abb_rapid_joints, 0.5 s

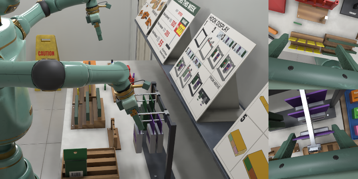R joints 117 43 -121 97 -117 67 -141, 585 -248 222, 42 0 -91, 1 -100 0, 83. L joints 121 72 -94 104 134 -117 71, 467 402 363, 26 0 -97, 0 -100 0, 110. Torso joints 360. Base. Camera 398 -1288 856, 14 89 -43, 99 -14 4
T_ROB_R: MoveAbsJ [116.7,42.8,-121.2,97.3,-116.5,66.5,-140.7], vmax, fine, tool0;
T_ROB_R: g_MoveTo 83.1;
T_ROB_L: MoveAbsJ [121.1,71.8,-93.9,103.8,133.7,-116.7,71.1], vmax, fine, tool0;
T_ROB_L: g_MoveTo 110.0;
Set_torso [360.4];
Set_base [0.0,0.0,0.0];

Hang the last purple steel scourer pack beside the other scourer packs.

T_ROB_R: MoveAbsJ [115.2,40.7,-120.5,92.3,-114.6,65.8,-143.4], vmax, fine, tool0;
T_ROB_R: g_MoveTo 79.4;
